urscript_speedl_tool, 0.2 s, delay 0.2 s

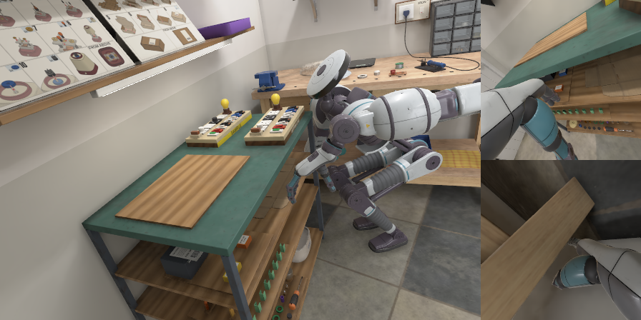R -20 1216 2131, 10 -59 80, 19 80 56, 106, tips 30 58 150, 38 177 119, 6 190 125. L 130 604 875, -1 100 -1, 100 1 9, 119, tips 22 14 152, 30 -130 154, 6 -130 154. Base. Camera 1385, -9 44 89, 98 20 0

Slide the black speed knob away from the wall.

speedl(in_tool([0.003, 0.019, 0.017, 0.00, 0.00, 0.00]), a=5) # right
rq_move(29) # right
set_thumb([0.000, 0.000, 0.000]) # right
set_index([0.000, 0.000, 0.000]) # right
set_middle([0.000, 0.000, 0.000]) # right
speedl(in_tool([0.000, 0.000, 0.000, 0.00, 0.00, 0.00]), a=5) # left
rq_move(0) # left
set_thumb([0.000, 0.000, 0.000]) # left
set_index([0.000, 0.000, 0.000]) # left
set_middle([0.000, 0.000, 0.000]) # left
set_base([0.000, 0.000, 0.00])
